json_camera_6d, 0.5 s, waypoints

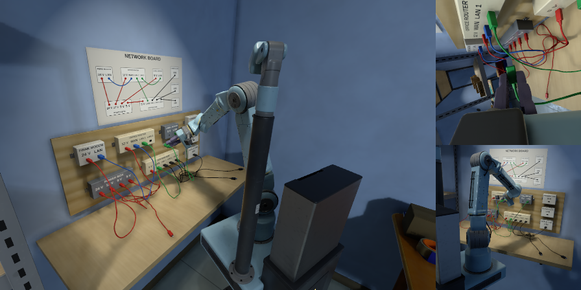R -235 -9 951, -85 51 -11, 30 64 71, 13. Base. Camera 1496, 6 -93 -36
{"arm": {"position": [-0.235, -0.009, 0.951], "rotation": [-0.434, -0.572, 0.696, 0.296, 0.640, 0.709], "gripper": 0.013}, "base": [0.000, 0.000, 0.000]}

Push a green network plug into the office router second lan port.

{"arm": {"position": [-0.287, -0.025, 0.975], "rotation": [-0.419, -0.378, 0.825, -0.018, 0.912, 0.409], "gripper": 0.000}, "base": [0.000, 0.000, 0.000]}
